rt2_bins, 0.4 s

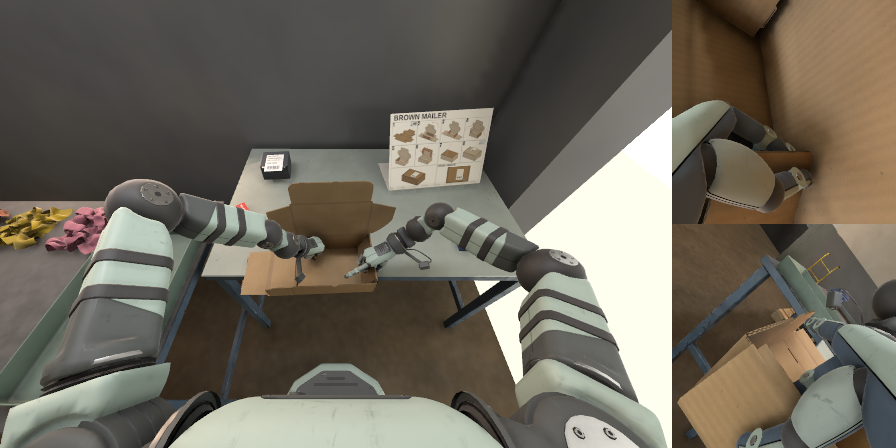R 427 -92 841, -12 29 -95, -31 90 31, 63, tips 10 1 104, 22 118 85, 4 35 109, -8 40 100. L 510 82 796, 17 23 -96, -56 83 10, 0, tips 14 -31 104, 16 -42 104, 3 -38 104, -9 -35 100. Base. Head 0 52. Camera 127 0 1465, 61 0 -79, 0 -100 0

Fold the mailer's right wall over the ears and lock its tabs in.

0 146 132 120 102 119 95 64 128 128 128 128 130 126 128 127 128 128 128 128 128 128 128 128 128 128 255 128 128 128 128 128 128 128 128 128 128 128 128 128 128 128 128 128
